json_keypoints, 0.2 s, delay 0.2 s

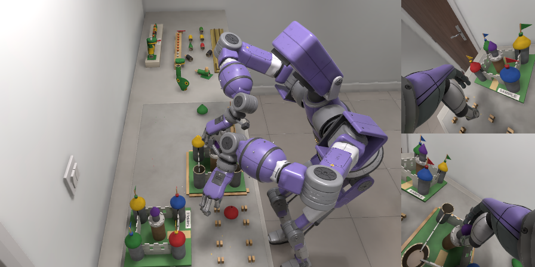R 458 -40 1011, -2 1 -100, 97 -26 -2, 29, tips 14 22 125, 24 65 126, 6 68 125, -10 41 59. L 539 221 1020, 0 0 -100, -70 -71 0, 63, tips 15 -8 125, 24 -86 126, 6 -86 125, -10 -40 66. Base. Camera 715 859 1976, -15 -70 -69, -97 23 -2
{"right": {"points": [459.7, -41.8, 1130.8, 434.1, -33.7, 1011.3, 481.6, -46.3, 1010.4], "thumb": [14.3, 22.3, 124.7], "index": [24.3, 65.1, 125.6], "middle": [6.5, 67.9, 124.9], "ring": [-10.0, 41.4, 59.1]}, "left": {"points": [539.7, 220.4, 1139.5, 510.1, 191.1, 1019.5, 568.7, 250.1, 1019.5], "thumb": [15.2, -7.7, 124.7], "index": [24.1, -85.9, 125.5], "middle": [6.4, -85.9, 125.4], "ring": [-9.7, -39.9, 65.6]}, "base": [0.0, 0.0, 0.000]}

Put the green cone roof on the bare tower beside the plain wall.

{"right": {"points": [459.6, -41.8, 1149.8, 428.3, -32.2, 1030.4, 487.2, -47.8, 1029.2], "thumb": [14.8, 17.8, 124.7], "index": [24.3, 74.8, 125.6], "middle": [6.5, 73.6, 124.9], "ring": [-9.9, 40.4, 63.7]}, "left": {"points": [539.7, 220.4, 1139.4, 510.1, 191.1, 1019.4, 568.7, 250.1, 1019.4], "thumb": [15.4, -8.0, 124.7], "index": [24.1, -86.3, 125.5], "middle": [6.3, -85.2, 125.5], "ring": [-9.8, -39.9, 65.7]}, "base": [0.1, 0.0, 0.000]}
